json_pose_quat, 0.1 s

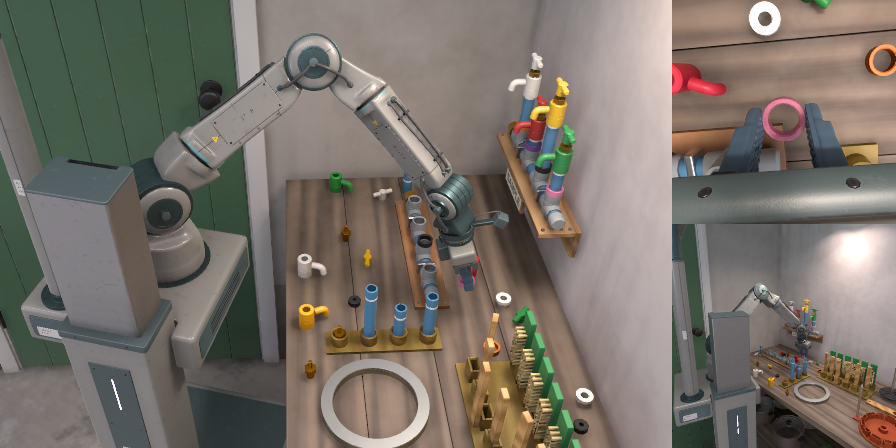R 207 -588 858, 7 -25 -96, -96 -29 0, 33. Base. Camera -893 -564 1898, 75 17 -64, 23 -97 1
{"arm": {"position": [0.207, -0.588, 0.858], "rotation": [0.081, 0.795, -0.592, 0.106], "gripper": 0.033}, "base": [0.000, 0.000, 0.000]}

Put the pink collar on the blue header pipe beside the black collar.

{"arm": {"position": [0.234, -0.546, 0.864], "rotation": [0.080, 0.795, -0.593, 0.104], "gripper": 0.023}}
